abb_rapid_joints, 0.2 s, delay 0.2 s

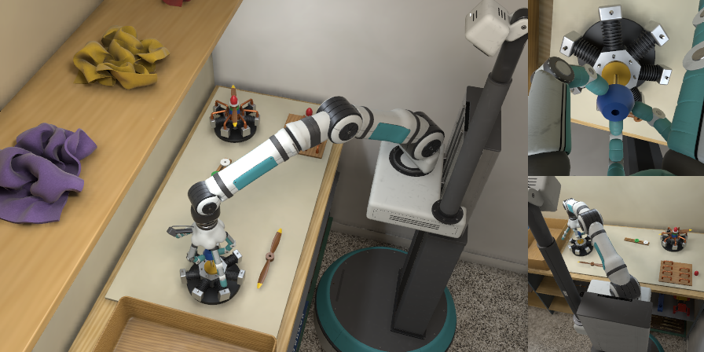R joints -42 53 60 0 67 165, 580 468 159, 1 1 -100, -54 -84 -1, 39, tips 0 -27 133, 109 -36 132, 16 22 133, -16 23 133, -110 -36 131. Torso joints 729. Base. Camera 178 1287 1487, 19 -65 -74, -96 -28 0
MoveAbsJ [-41.8,52.5,59.6,0.4,66.9,164.6], vmax, fine, tool0;
g_MoveTo 39.4;
Set_thumb [0.0,-27.3,132.8];
Set_index [109.2,-35.7,132.4];
Set_middle [16.2,22.4,132.6];
Set_ring [-16.4,22.9,132.8];
Set_little [-110.5,-35.5,131.0];
Set_torso [728.7];
Set_base [0.0,0.0,0.0];

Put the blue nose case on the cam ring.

MoveAbsJ [-41.8,53.2,59.4,0.2,66.8,164.4], vmax, fine, tool0;
g_MoveTo 24.5;
Set_thumb [0.0,-23.9,131.1];
Set_index [109.3,-35.8,132.3];
Set_middle [14.4,20.4,131.2];
Set_ring [-14.3,20.0,131.2];
Set_little [-110.6,-35.5,130.9];
Set_base [0.0,0.1,0.0];
